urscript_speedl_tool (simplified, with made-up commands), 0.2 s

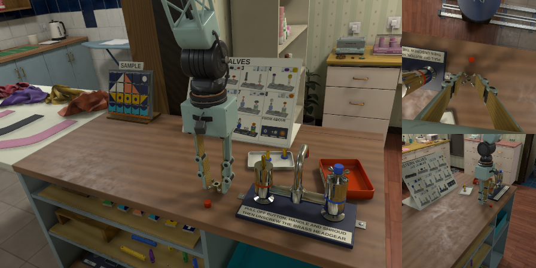R -9 499 678, 0 100 -1, -89 0 46, 44. Camera 1399, -5 46 89, 99 10 0

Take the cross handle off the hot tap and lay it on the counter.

speedl(in_tool([-0.002, 0.002, 0.048, 0.00, 0.00, 0.00]), a=5)
rq_move(205)
